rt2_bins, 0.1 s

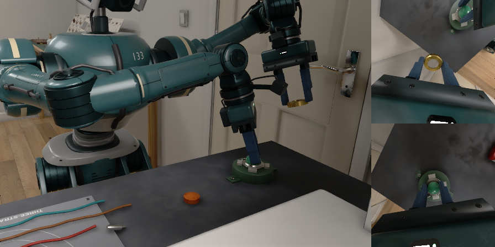R 437 185 49, 23 24 -94, 72 -69 0, 29. L 417 320 152, 32 8 -94, -89 -30 -33, 45. Base. Camera 910 -293 336, -80 51 -32, 53 85 3

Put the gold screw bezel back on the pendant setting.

0 128 128 127 128 128 128 198 128 128 128 128 128 128 166 128 128 128
